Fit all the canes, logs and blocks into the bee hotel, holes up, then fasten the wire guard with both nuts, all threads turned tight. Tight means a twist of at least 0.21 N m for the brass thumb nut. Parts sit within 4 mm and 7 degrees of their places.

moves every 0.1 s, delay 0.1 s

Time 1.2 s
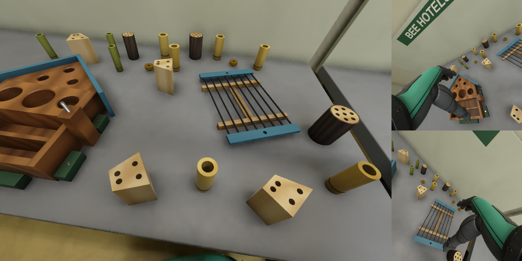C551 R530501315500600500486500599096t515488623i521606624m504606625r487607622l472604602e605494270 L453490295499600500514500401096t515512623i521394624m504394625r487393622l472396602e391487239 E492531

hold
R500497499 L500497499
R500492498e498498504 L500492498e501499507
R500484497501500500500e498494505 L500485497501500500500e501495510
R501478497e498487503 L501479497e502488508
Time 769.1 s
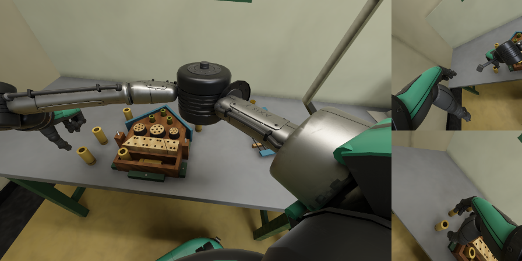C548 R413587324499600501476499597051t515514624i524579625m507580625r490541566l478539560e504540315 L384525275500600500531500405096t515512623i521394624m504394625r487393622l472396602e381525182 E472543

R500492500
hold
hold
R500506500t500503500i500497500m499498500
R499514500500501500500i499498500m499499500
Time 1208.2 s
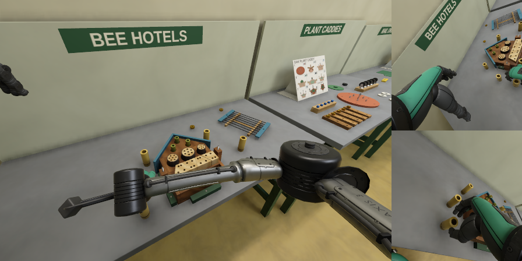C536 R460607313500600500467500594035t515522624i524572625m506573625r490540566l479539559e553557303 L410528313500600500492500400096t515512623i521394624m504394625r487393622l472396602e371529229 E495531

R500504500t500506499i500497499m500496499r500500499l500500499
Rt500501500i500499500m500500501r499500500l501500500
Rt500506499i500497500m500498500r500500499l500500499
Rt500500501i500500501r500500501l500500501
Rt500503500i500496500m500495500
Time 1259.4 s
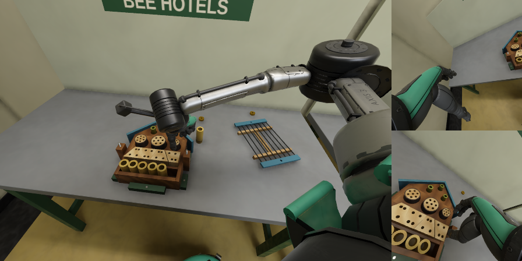C544 R490590339499600500518500598043t515518625i524576626m506576626r490540566l479540559e567527327 L384527273500600500532500405096t515512623i521394624m504394625r487393622l472396602e382526180 E472539

R536502555500506499500e532502488
R535505552500506499500
R528510543501505500500
R521518531501503500500
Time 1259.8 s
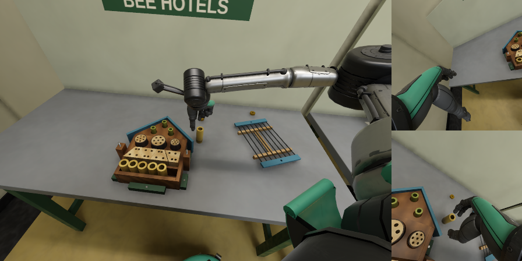C544 R504591361500600500526500597043t515518625i524576626m506576626r490540566l479540559e580527322 L384526273500600500532500405096t515512623i521394624m504394625r487393622l472396602e382526180 E472539

R511518517
R504513506
R500508500
hold
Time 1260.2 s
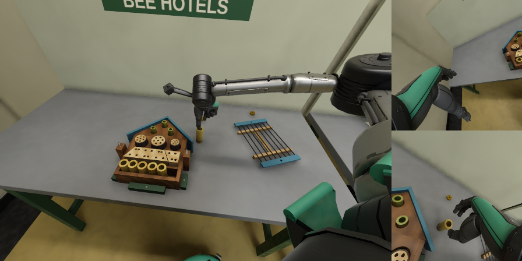C544 R509598368500600500527500596043t515518625i524576626m506576626r490540566l479540559e583530321 L384526273500600500532500405096t515512623i521394624m504394625r487393622l472396602e382526180 E472539

R500501500
hold
hold
hold
R499506499499500500500t500501500i500498500m500499500
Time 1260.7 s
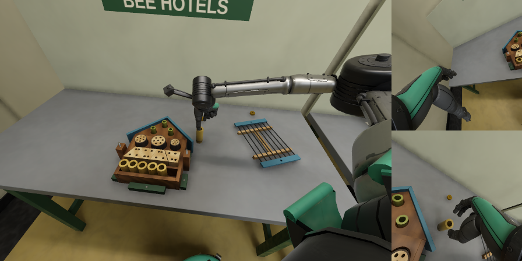C544 R508599368500600501527500596043t515518625i524576626m506576626r490540566l479540559e582530321 L384526273500600500532500405096t515512623i521394624m504394625r487393622l472396602e382526180 E472539

R499512499t500504500i500497500m500497500
R500517499499501499500t500506499i500498499m500498499
R500517500t500510498i499497499m500496499r500501498l500500499
R500514500500500500500t499500500i500499500m500499500r500501500l500499500
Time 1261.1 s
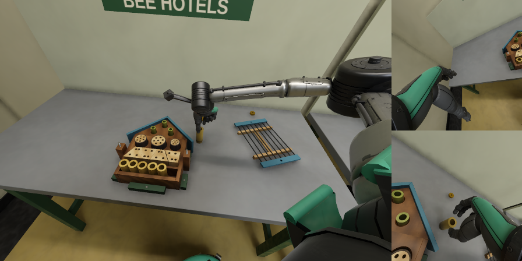C544 R508604367500600499528501596036t515522624i524574625m506573625r490540566l479539559e581532322 L384526273500600500532500405096t515512623i521394624m504394625r487393622l472396602e382526180 E472539

R500509500t500503500i500498501m500498500
Rt500498501i500500501r500500501l500500501
R500501499t500501500
Rt500498500i500498500m500499500
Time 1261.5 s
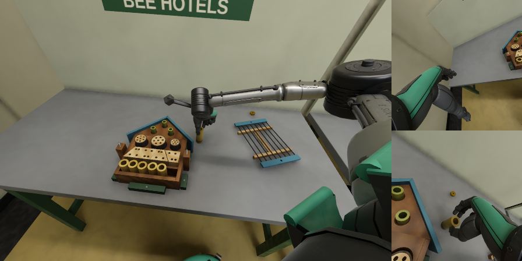C544 R508607367500600499528500596032t515525624i524572626m506571625r490541566l479539559e581533322 L384526273500600500532500405096t515512623i521394624m504394625r487393622l472396602e382526180 E472539

Rt500504500i500494499m500496500
hold
Ri500495500m500496500
Rt500502499i500499500m500499500
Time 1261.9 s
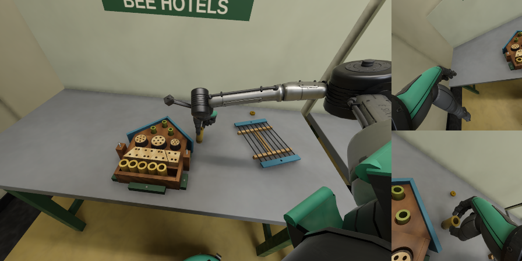C544 R508607367500600499528500596026t515527624i524568625m506568625r490541566l479539560e581533322 L384526273500600500532500405096t515512623i521394624m504394625r487393622l472396602e382526180 E472539

Rt501507498i500497499m500498499r500500498l500500498
Rt501513496i499495498m500495498r500500497l501500497
Ri499494499
Rt501512497i499494499m500494498r500500497l501501497
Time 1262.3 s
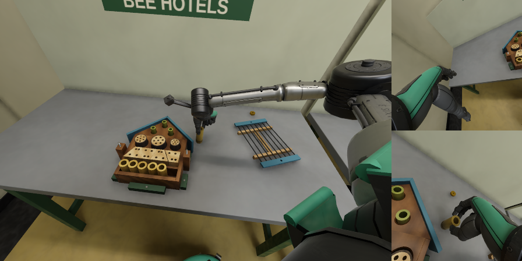C544 R508607367500600499528501596023t515529624i524567625m506567625r490541564l479539557e581533322 L384526273500600500532500405096t515512623i521394624m504394625r487393622l472396602e382526180 E472539

Rr500500497
Ri499493498l500500498
Rr500500497l500500498
hold
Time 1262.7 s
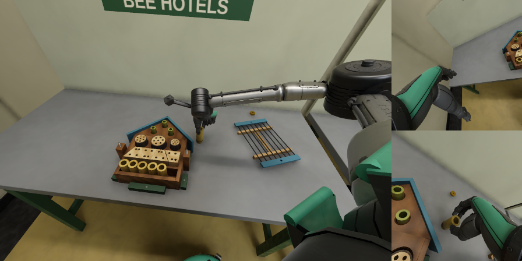C544 R508607367500600499528501596023t516529624i524566625m506567625r490540560l479540555e581533322 L384526273500600500532500405096t515512623i521394624m504394625r487393622l472396602e382526180 E472539

Rr500501497l500501498
hold
hold
R500492500r499501498l500501498e500494500
R500482500
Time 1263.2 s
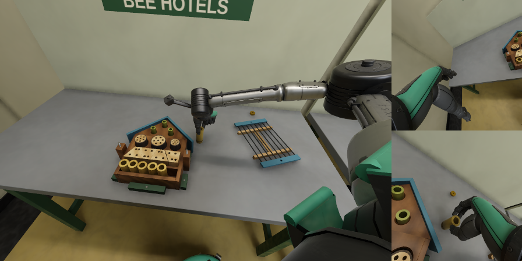C544 R508607367500600499528501596023t515529624i524566625m506567625r491541557l479541552e581533322 L384526273500600500532500405096t515512623i521394624m504394625r487393622l472396602e382526180 E472539

R500465500
R500451498
R497441492
R492442482e501480498
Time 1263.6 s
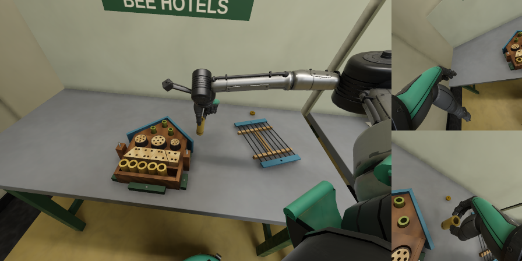C544 R508592367500600500528500596023t515529624i524566625m506567625r490542556l478542551e583529321 L384526273500600500532500405096t515512623i521394624m504394625r487393622l472396602e382526180 E472539

R483459464
R475478448
R471493438
R470498436e466491513
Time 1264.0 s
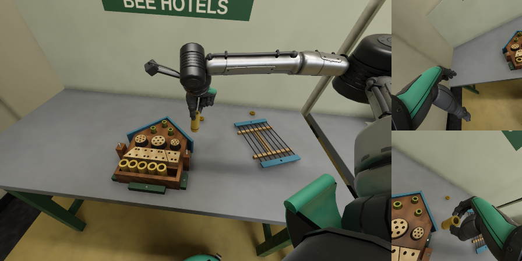C544 R501577351500600500528500596023t515529624i524566625m506567625r490542556l478542551e580523322 L384526273500600500532500405096t515512623i521394624m504394625r487393622l472396602e382526180 E472539

R470501436e458489513
R471503439e453482510 Le500500500
R476509449e456478506
R483516462e463478502
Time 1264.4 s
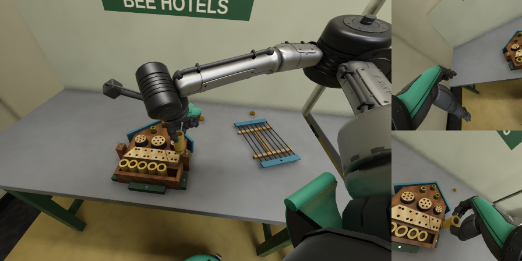C544 R489577326500600500528500596023t515529624i524566625m506567625r490542556l478542551e565518326 L384526273500600500532500405096t515512623i521394624m504394625r487393622l472396602e382526180 E472539

R491517479e475484499
R496513493e488491499
R500509499
R500504500
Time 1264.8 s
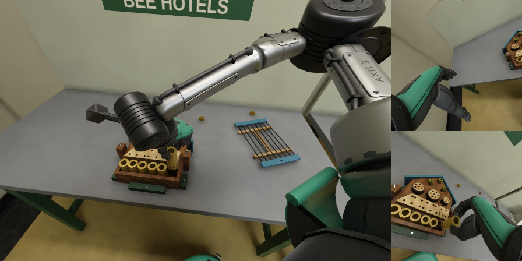C544 R486583319500600500528500596023t515529624i524566625m506567625r490542556l478542551e554511327 L384526273500600500532500405096t515512623i521394624m504394625r487393622l472396602e382526181 E472539

R500502500t500511497r500501500
hold
hold
hold
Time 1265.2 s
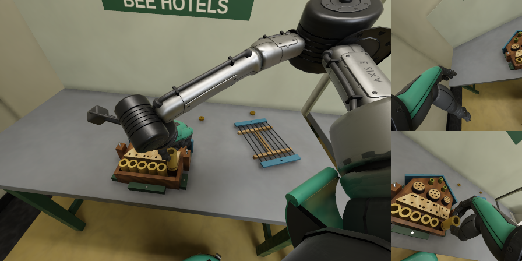C544 R486584319500600500528500596023t515529624i524566625m506567625r490543556l478542551e554512327 L384526273500600500532500405096t515512623i521394624m504394625r487393622l472396602e382526181 E472539

R501502500501500500500
R501505500502500500500
R501509499502500500500
R500511499
R498512500
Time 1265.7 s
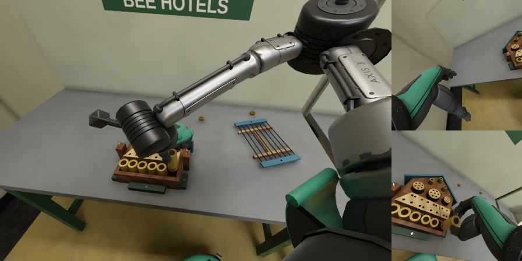C544 R486586319500600502528498596023t515529624i524566625m506567625r490543556l478542551e553513327 L384526273500600500532500405096t515512623i521394624m504394625r487393622l472396602e382526180 E472539

R496511501
R496508501
R497504500
hold
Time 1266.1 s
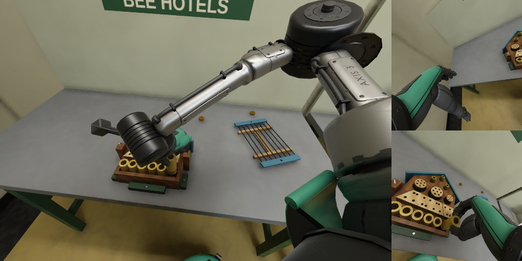C544 R485590319500600502528498596023t515529624i524566625m506567625r490543556l478542551e550515328 L384526273500600500532500405096t515512623i521394624m504394625r487393622l472396602e382526180 E472539

hold
R500500500
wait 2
R500501500
R500503500
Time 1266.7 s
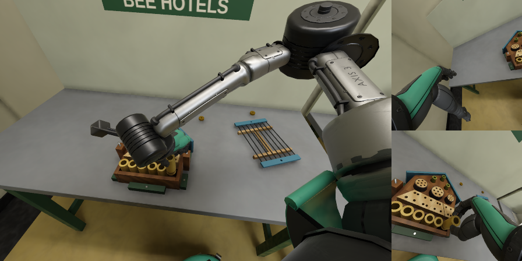C544 R485591319500600502528498596023t515529624i524566625m506567625r490543556l478542551e550515328 L384526273500600500532500405096t515512623i521394624m504394625r487393622l472396602e382526180 E472539

R500506500
R500508500
R500512500
R501516500e493505500
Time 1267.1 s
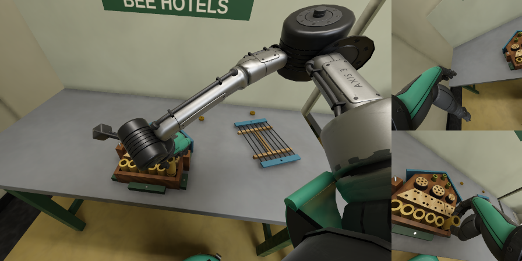C544 R485594319500600502528498596023t515529624i524566625m506567625r490543556l478542551e549516328 L384526273500600500532500405096t515512623i521394624m504394625r487393622l472396602e382526180 E472539

R501519500
R502517500
R501511500
hold
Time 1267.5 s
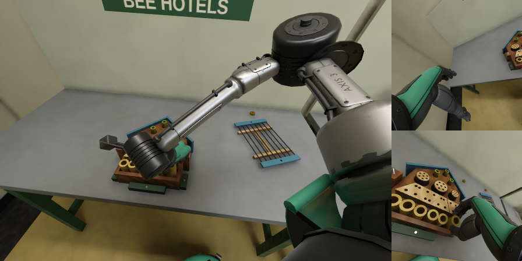C544 R485601319500600502528498596023t515529624i524566625m506567625r490543556l478542551e547519329 L384526273500600500532500405096t515512623i521394624m504394625r487393622l472396602e382526180 E472539

R500500500
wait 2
Rt500505499i500497499m500497499
Rt501500500i500499500m500499500
Rt500499500i500501500m500501500
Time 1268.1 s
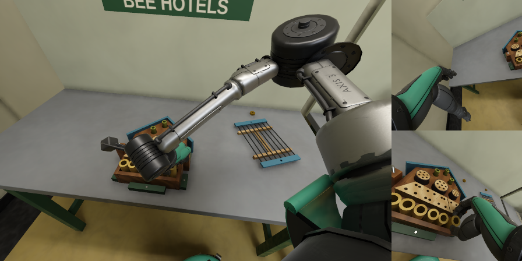C544 R485602319500600502528498596023t515528624i524566625m506567625r490543556l478542551e547520329 L384526273500600500532500405096t515512623i521394624m504394625r487393622l472396602e382526180 E472539

Rt500499500i500502500m500502500
Rt500499500i500503500m500503500
hold
Rt500498500i500501500m500501500r500500501l500500501
